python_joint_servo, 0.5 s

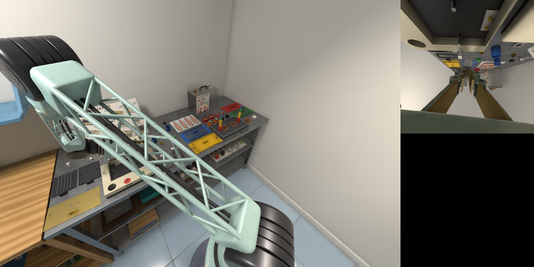R joints -28 56 96 -55 80 -19, 768 82 125, 2 -91 -42, 99 -3 11, 10. Torso joints 154. Base. Camera 50 162 743, 63 -44 -64, -57 -82 0
arm.servo_j([-0.488, 0.976, 1.667, -0.966, 1.396, -0.324])
arm.gripper.move(0.010)
torso.move(0.154)
base.move(0.000, 0.000, 0.000)

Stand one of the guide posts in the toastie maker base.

arm.servo_j([-0.539, 1.078, 1.616, -0.971, 1.571, -0.374])
arm.gripper.move(0.000)
